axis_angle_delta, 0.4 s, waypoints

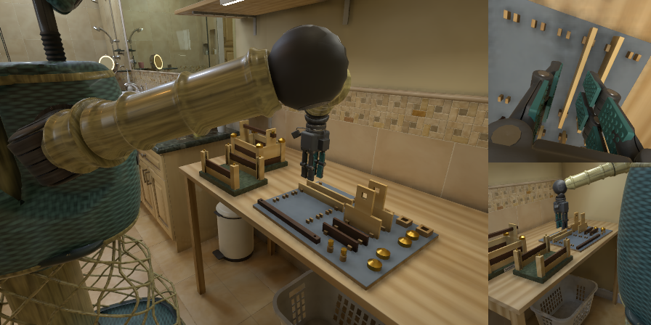R 755 -104 112, -1 0 -100, 96 27 -1, 30. Base. Camera 283 -859 491, 27 89 -36, 95 -30 -3

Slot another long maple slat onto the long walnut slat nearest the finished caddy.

position: 2.2 -2.0 -3.5; rotation: -0.49 -0.66 -0.57 0.7
base: 0.0 0.0 0.0
